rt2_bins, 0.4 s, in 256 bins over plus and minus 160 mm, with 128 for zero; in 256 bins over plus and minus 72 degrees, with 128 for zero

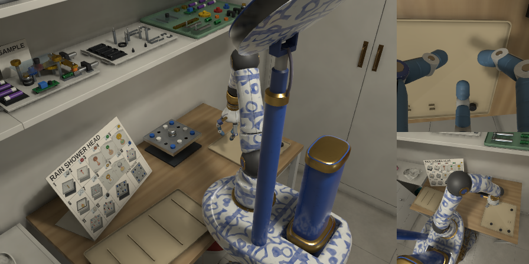R 378 -280 123, 9 3 -100, 87 -50 7, 40, tips 0 -28 147, 24 14 147, -25 14 147. Base. Camera -408 829 1118, 53 -61 -59, -76 -65 -2

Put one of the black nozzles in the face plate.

0 70 81 112 130 127 104 182 128 128 128 128 128 128 128 128 128 128 128 128
